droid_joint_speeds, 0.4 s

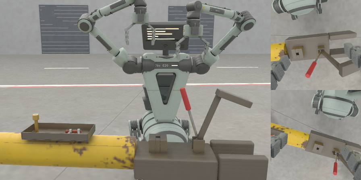R joints 158 46 -102 109 -32 110 -111, 299 -163 1001, 0 0 -100, 1 100 0, 116. L joints 145 32 -104 103 137 -97 68, 401 81 936, 1 0 -100, 0 100 0, 116. Torso joints 120. Camera 1684 -221 1040, -98 2 -19, 2 100 0

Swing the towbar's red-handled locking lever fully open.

[-0.07, 0.43, -0.12, 0.04, -0.40, 0.21, -0.22, 0.00, -0.04, -0.14, -0.03, 0.04, -0.20, 0.16, 0.01, 0.00, 0.001]
